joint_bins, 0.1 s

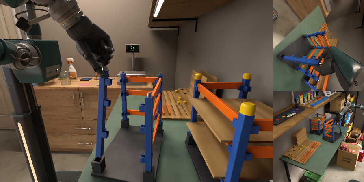R joints -14 109 25 92 128 -67 -84, 515 -396 322, 45 -24 -86, 17 97 -18, 3, tips 15 35 124, 16 62 125, 6 45 63, -10 43 56, -22 41 51. Torso joints 746. Base. Camera 631 -792 400, -6 95 -31, 100 6 -2

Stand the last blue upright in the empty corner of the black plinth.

129 127 127 129 127 129 128 0 128 128 128 128 128 128 128 128 128 128 128 128 128 128 128 128 128 128 128
